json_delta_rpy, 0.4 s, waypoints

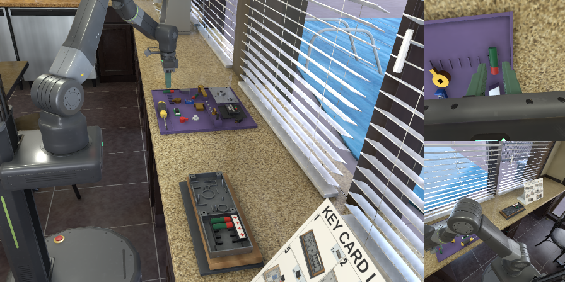R 462 396 923, 0 0 -100, 2 100 0, 24. Base. Camera 261 -1140 1544, 23 83 -51, 97 -24 5

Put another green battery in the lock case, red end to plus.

{"arm": {"position": {"x": 1.0, "y": -1.1, "z": -28.7}, "rotation": {"roll": 0.1, "pitch": 0.0, "yaw": 0.0}}, "base": {"forward": -0.1, "left": 0.0, "turn_left": 0.0}}
